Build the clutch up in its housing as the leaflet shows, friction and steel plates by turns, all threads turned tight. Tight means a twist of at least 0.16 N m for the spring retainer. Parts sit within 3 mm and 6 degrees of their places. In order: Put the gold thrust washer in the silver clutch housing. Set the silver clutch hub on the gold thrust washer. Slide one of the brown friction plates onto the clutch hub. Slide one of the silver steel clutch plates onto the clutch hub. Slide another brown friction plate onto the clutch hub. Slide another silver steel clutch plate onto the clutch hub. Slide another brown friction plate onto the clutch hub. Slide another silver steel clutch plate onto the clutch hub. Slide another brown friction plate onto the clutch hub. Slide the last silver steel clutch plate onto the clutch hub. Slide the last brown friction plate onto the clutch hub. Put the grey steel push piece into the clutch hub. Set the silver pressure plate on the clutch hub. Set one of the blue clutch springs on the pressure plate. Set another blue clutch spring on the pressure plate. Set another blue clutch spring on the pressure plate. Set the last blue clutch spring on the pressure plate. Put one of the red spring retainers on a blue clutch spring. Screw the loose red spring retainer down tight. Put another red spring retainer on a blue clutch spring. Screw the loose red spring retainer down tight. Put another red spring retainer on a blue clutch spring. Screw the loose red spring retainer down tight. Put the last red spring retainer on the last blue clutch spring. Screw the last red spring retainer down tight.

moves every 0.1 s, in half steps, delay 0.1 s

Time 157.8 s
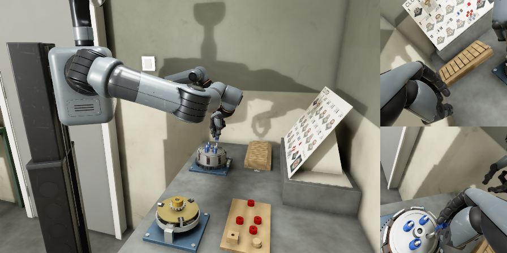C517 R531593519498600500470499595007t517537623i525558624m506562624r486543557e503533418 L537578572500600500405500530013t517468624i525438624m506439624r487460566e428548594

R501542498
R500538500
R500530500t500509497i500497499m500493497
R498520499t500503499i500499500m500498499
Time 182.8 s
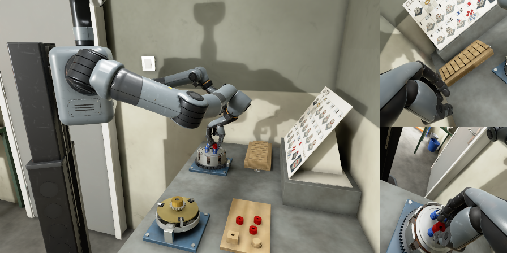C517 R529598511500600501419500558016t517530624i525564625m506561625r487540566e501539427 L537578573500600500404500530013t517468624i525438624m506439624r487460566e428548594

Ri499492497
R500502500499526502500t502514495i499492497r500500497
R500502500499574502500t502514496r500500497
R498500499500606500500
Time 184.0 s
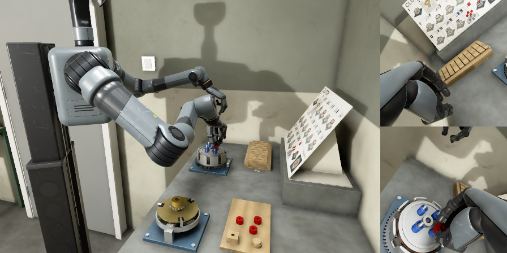C517 R528598511499600499567501574013t516532623i525562625m506561624r487541558e485560407 L537578572500600500405500530013t517468624i525438624m506439624r487460566e428548594

R499500504500622497500t501503499i500498499m500499499
R499498504498606499500t500499500i500501500m500501500r500499501
R498496503498522499500t500499500i500502500m500501500
R500494500498432499500t500498500i500502500m500501500e519480438
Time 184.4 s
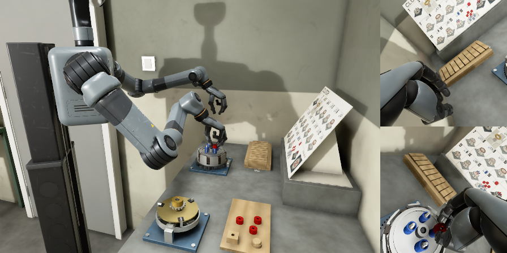C517 R528598512499600501600501496016t515531623i525563625m506563624r487541558e478570426 L537578572500600500404500530013t517468624i525438624m506439624r487460566e428548594

R499494494498390499500t500498500i500502500m500502500
R499492494500380500500i500502500
R500494497502378501500e540438424
R502496501502380501500i500502500r500500502
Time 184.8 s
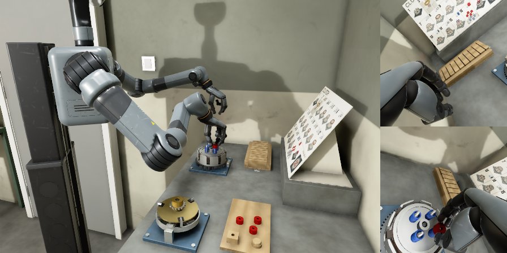C517 R528597511500600499580501560020t515529623i525565625m506565624r487541558e483564411 L537578572500600500405500530013t517468624i525438624m506439624r487460566e428548594

R503496500502388501500t501500500r500500503
R504496498502394501500t501499501r500499505
R504498498502396501500i500499500r500499505
R503500500500396503500m500501501r500500505
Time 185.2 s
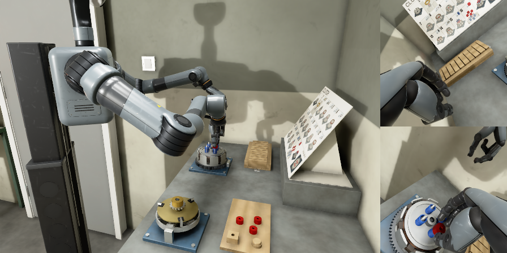C517 R528597511501600499508501600021t516528623i525567625m506565624r487541561e493548405 L537578572500600500404500530013t517468624i525438624m506439624r487460566e428548594

R503502502500392503500t501504500i499494500m500496501r500500504
R502506504500386503500t501506500i499494500
R499504504500426503500t501502499i500498499m500499499r500500501
R497502500499516502500t501505498i500497498m500499498r500500499
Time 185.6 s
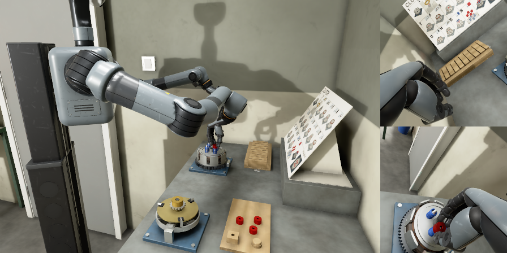C517 R529598511501600500434501575017t517530624i525564626m506563625r487540567e500542421 L537578572500600500404500530013t517468624i525438624m506439624r487460566e428548594

R497500498500586500500t501512497i500495498m500497498r500500497
R497498495502608501500t501516495i500494498m500495498
R496500499502606501500t502514496i499493498r500500497
R495500503500604500500t503513496i499490498m500494498r500500497e464534446
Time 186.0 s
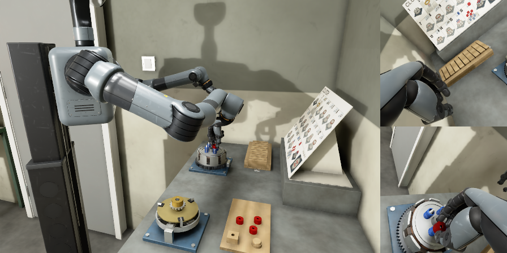C517 R529599510500600499469501595014t516533623i525564625m506562624r487540564e497544411 L537578572500600500405500530013t517468624i525438624m506439624r487460566e428548594

R496498505501602498500i499490497r500500497
R496500505501606498500r500500497
R496500505501614498500t503514496r500500497
R496498505501620498500
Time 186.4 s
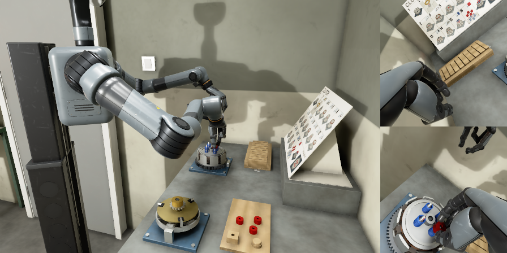C517 R528599511499600499553501585013t516532623i525563624m506561624r487540560e487557406 L537578572500600500405500530013t517468624i525438624m506439624r487460566e428548594

R498498506501622498500t503513496i499493498m500496498r500501498
R499498507500622497500t501506498i500497499m500498499r500501500
R499498507498618499500t500499500i500501500m500501500r500500501
R499496504498550499500
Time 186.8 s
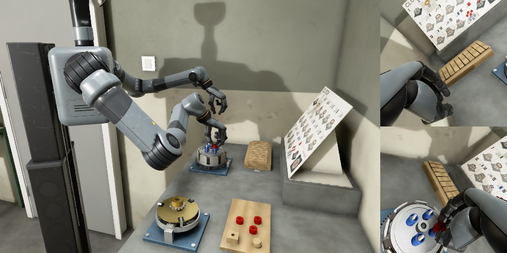C517 R528598511499600501598501522014t515532623i525563624m506561624r487541558e481567419 L537578572500600500405500530013t517468624i525438624m506439624r487460566e428548594

R499492502498454499500t501499500i500502500m500502500e514486460
R500492497498398499500t501499500i500502500e528466407
R499492494500382500500i500501500e529452406
R500494497500380500500m500501500r500500501e532442421
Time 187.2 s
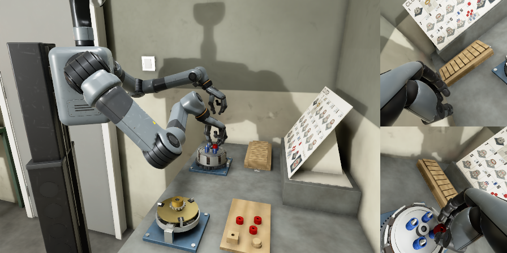C517 R528597512500600499594500534018t515530623i525566624m506563624r487540560e482565416 L537578573500600500404500530013t517468624i525438624m506439624r487460566e428548594

R500496500502380501500t501499500r500500503
R503498500502384501500t501498500m500502500r500500505
R506498499502392501500r500500505
R504498498502396501500m500501500
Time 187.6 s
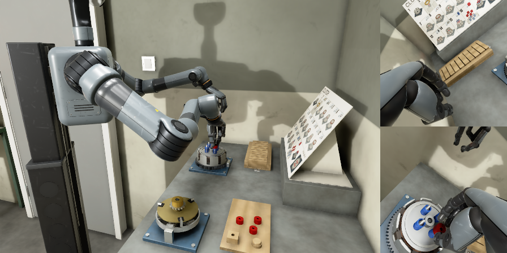C517 R528597511501600499533501594020t516529623i525566625m506565624r487540562e491551404 L537578572500600500404500530013t517468624i525438624m506439624r487460566e428548594

R503500500500396503500m500501501r500500502
R502502501500394503500t500502500i500497500m500498501
R502504504500388503500t500504500i500495500m500496500r500500501
R500504503500404503500m500495500
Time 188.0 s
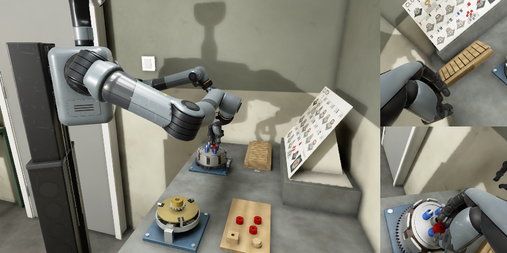C517 R529598510501600499457501590021t516528623i525565625m506566625r487540566e499542413 L537578572500600500404500530013t517468624i525438624m506439624r487460566e428548594

R499502502500488503500t500503501i500501500m500501500
R498502499499572502500t501502500i500497500m500499500
R497502495500608500500t501509498i500495499m500497499r500500498
R492500497500610500500t502514495i499491497m500493497r500500497e461542420
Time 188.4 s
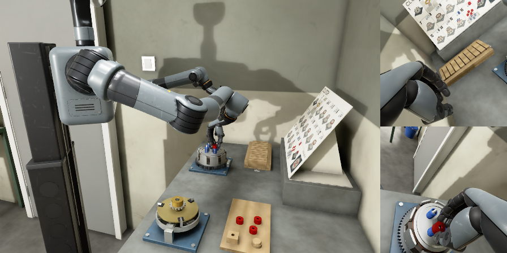C517 R529599511500600499446501584018t516530624i525564625m506563625r487540567e500542417 L537578573500600500404500530013t517468624i525438624m506439624r487460566e428548594

R496500502500608500500t502514495i499490496e452556444
R498500506501606498500t502514496i499489497m500491497r500500497
R498498506501610498500r500500497
R498498503501616498500t503514496m500493498
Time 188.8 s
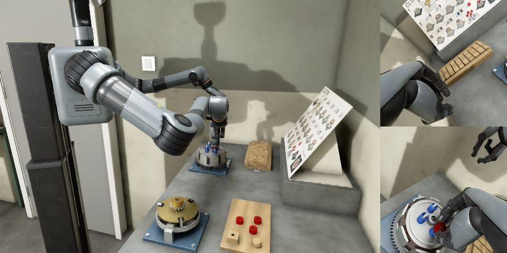C517 R528599511500600499523501597013t516532623i525563624m506561624r487540563e491551404 L537578572500600500405500530013t517468624i525438624m506439624r487460566e428548594

R498500503501620498500t503515495i499491497r500500497
R499498504501622498500t503514496i499491497
R499498504500620497500t501507499i500496499m500497499r500500499
R499498504500620497500t499500500i500501500m500501500r500500502
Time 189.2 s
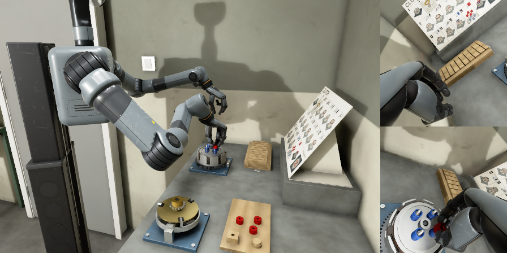C517 R528598511499600500589501545013t516532623i525562625m506561624r487540560e482565414 L537578572500600500405500530013t517468624i525438624m506439624r487460566e428548594

R498496503498560499500t500499500r500500502
R499492502498464499500t501499500i500502500m500502500
R501492498498400499500t501498500i500502500m500501500e527472412
R499492494500382500500t500497500i500503500m500502500e533456404
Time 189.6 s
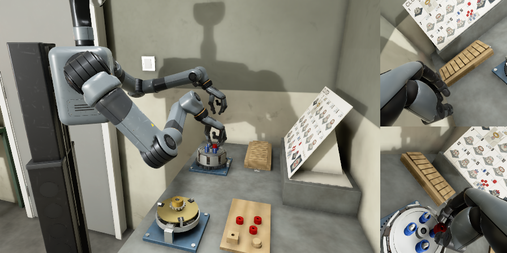C517 R528598512500600500599500511017t515530624i525564625m506563625r487540561e479569423 L537578573500600500404500530013t517468624i525438624m506439624r487460566e428548594

R498494496502380501500t500498500e535444418
R500496500502380501500m500502500r500500502
R502498501502384501500t501500500r500500504
R503496500502390501500
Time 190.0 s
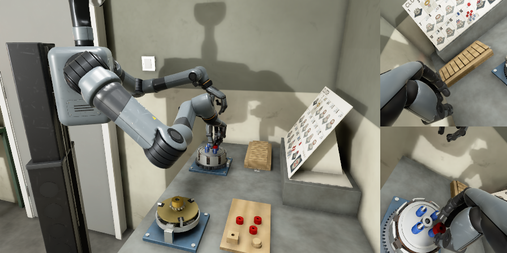C517 R528597511500600499545501589022t516528624i525567625m506565625r487540562e489554404 L537578572500600500404500530013t517468624i525438624m506439624r487460566e428548594

R504496498502394501500r500500503
R506500499502396501500
R503502502500394503500t500503500i500495500m500496500
R500504503500388503500t500505500i499493500m500494500r500500501
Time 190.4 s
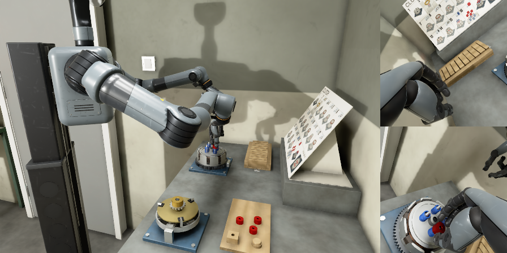C517 R529598510501600499478501597022t516528624i525567625m506566625r487540566e496545409 L537578572500600500404500530013t517468624i525438624m506439624r487460566e428548594

R499504504500390503500
R499504502500430503500t501502500i500497499m500499499
R498502499499474502500t501507498i500495498m500499499r500500498
Rt501512496i499493497m500497498r500500497
